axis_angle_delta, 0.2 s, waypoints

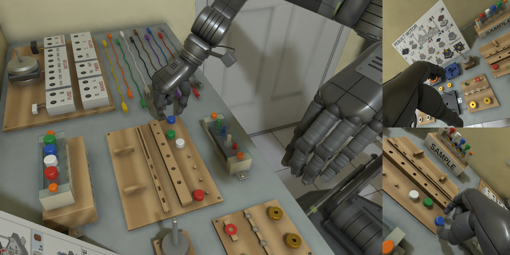R 562 -364 35, 5 0 -100, 100 0 5, 17, tips 15 24 124, 15 69 125, 6 43 75, -10 40 66, -21 39 60. L 531 12 240, 0 0 -100, -100 0 0, 96, tips 15 12 123, 21 -106 124, 4 -106 125, -13 -107 122, -28 -104 102. Camera 825 158 517, -39 -63 -67, -86 51 2

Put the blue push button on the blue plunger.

right position: 0.0 0.0 -1.0; gripper: 1.7; thumb: 0.0 0.0 0.0; index: 0.0 0.0 0.0; middle: 0.0 0.0 -0.1; ring: 0.0 0.0 -0.1; little: -0.1 0.0 -0.1
left position: 0.0 0.0 0.0; rotation: 0.50 0.86 -0.09 0.1
